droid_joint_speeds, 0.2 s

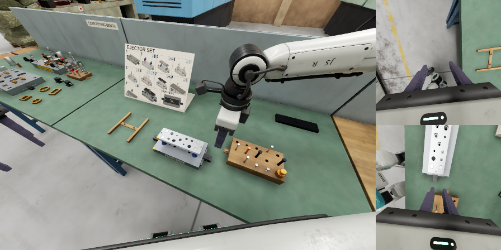R joints 113 41 -109 119 -77 78 14, 381 -150 129, 1 1 -100, 86 -50 0, 27. L joints 85 83 -70 108 94 -104 85, 376 441 171, 0 0 -100, 87 -50 0, 72. Torso joints 328. Base. Head -7 49. Camera 147 -9 494, 65 -8 -75, -12 -99 0

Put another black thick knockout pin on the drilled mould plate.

[0.20, 0.77, -0.21, 0.36, -0.08, 0.11, -0.41, 0.79, -0.01, 0.01, -0.01, 0.01, 0.00, 0.02, 0.00, 0.44, 0.005, 0.000, 0.000, 0.00, 0.00, 0.00]
